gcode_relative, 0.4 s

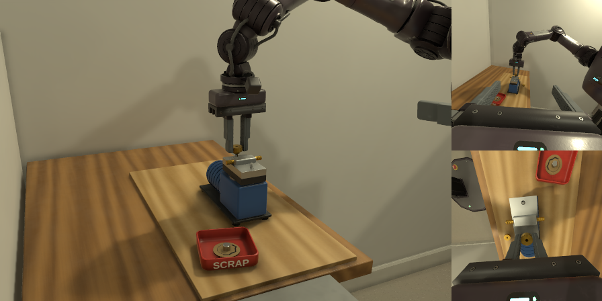R 569 -279 153, -1 0 -100, 100 -5 -1, 23. L 513 173 334, -3 -99 -10, -100 2 7, 110. Base. Camera 963 470 434, -42 -85 -33, -90 44 1

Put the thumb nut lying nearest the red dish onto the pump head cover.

T1 G91 G1 X-0.4 Y0.0 Z-5.9 A0.0 B0.0 C0.0 S14.2
